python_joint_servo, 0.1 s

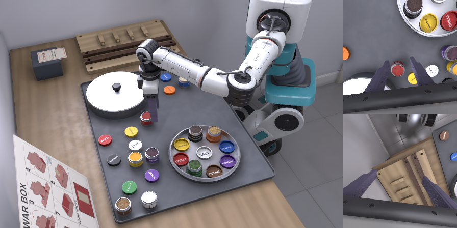R joints 124 17 -107 68 -58 97 -132, 514 -106 253, 0 0 -100, 0 100 0, 128. L joints 84 80 -78 97 91 -98 30, 404 472 72, -4 -1 -100, -22 97 0, 58. Torso joints 275. Base. Camera 100 1378 983, 19 -69 -69, -97 -25 -1
right.servo_j([2.166, 0.303, -1.863, 1.189, -1.013, 1.696, -2.305])
right.gripper.move(0.128)
left.servo_j([1.472, 1.396, -1.358, 1.697, 1.589, -1.719, 0.526])
left.gripper.move(0.058)
torso.move(0.275)
base.move(0.000, 0.000, 0.000)

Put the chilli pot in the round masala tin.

right.servo_j([2.168, 0.302, -1.862, 1.185, -1.011, 1.701, -2.306])
left.servo_j([1.506, 1.337, -1.402, 1.638, 1.565, -1.678, 0.525])
torso.move(0.273)
